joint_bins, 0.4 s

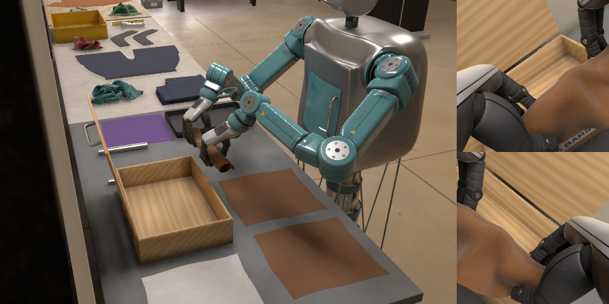R joints 44 17 -37 107 26 -88 41, 521 -67 1012, -1 21 -98, 99 15 2, 17, tips 16 25 124, 21 59 126, 4 55 126. L joints 62 28 -64 108 34 -81 69, 513 53 1011, 1 -21 -98, -100 5 -2, 22, tips 18 -21 125, 22 -59 127, 1 -56 126. Torso joints 371. Base. Camera 911 1256 1736, -30 -82 -48, -94 35 0

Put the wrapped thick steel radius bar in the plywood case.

128 128 128 128 128 128 128 5 128 128 128 128 128 128 128 128 128 128 128 128 128 128 128 128 18 128 128 128 128 128 128 128 128 128 128 134 136 128
